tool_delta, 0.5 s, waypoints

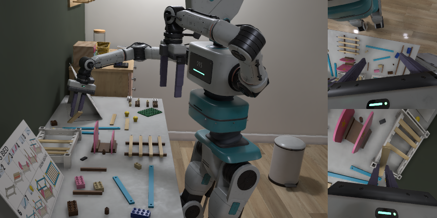R -401 628 1641, -21 97 -16, -87 -26 -42, 21. L 44 354 1245, 0 100 0, 37 0 -93, 128. Base. Camera 772, 2 33 94, 100 -6 0

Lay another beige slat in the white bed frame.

R541557535478485438479 L500500500 B500500500
